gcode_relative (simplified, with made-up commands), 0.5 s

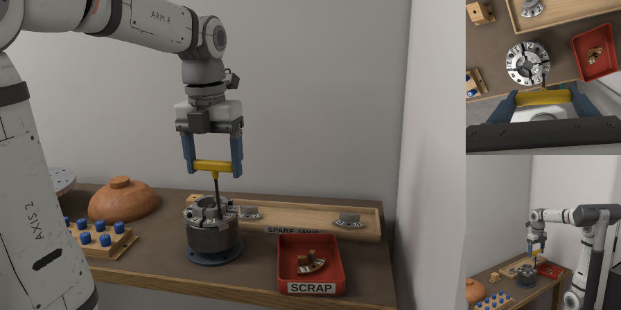R 392 -60 196, 0 -1 -100, -11 -99 1, 81. Camera -198 -310 438, 89 32 -32, 31 -95 -8

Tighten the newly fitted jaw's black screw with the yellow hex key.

G91 G1 X2.8 Y1.2 Z-0.2 A-0.2 B-0.4 C-58.5 S71.6
